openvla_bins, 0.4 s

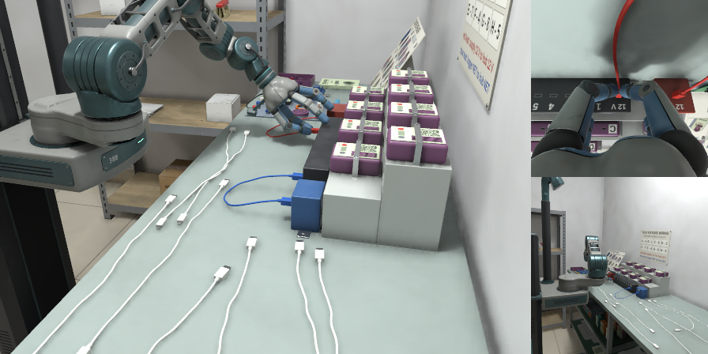R 120 -140 1260, 69 71 15, 65 -70 29, 78, tips 0 -15 158, 13 0 158, 0 83 158, -87 0 158. Base. Camera 1276, -1 -90 -44

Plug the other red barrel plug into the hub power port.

134 128 126 128 128 128 103 128 128 127 136 128 130 128 128 128 128 128 128 128 128 128
